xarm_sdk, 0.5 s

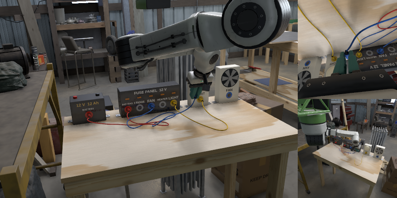R 860 -105 936, 49 0 -87, 0 100 1, 12. Base. Camera -174 363 1318, 91 -23 -33, -26 -96 -5
arm.set_servo_cartesian([859.9, -104.7, 935.8, 179.6, 29.6, 179.7])
arm.set_gripper_position(109)
base.move(0.0, 0.0, 0.0)

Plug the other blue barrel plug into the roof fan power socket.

arm.set_servo_cartesian([897.9, -225.4, 919.2, 179.8, 29.7, 179.7])
arm.set_gripper_position(4)
base.move(0.2, 0.0, 0.0)
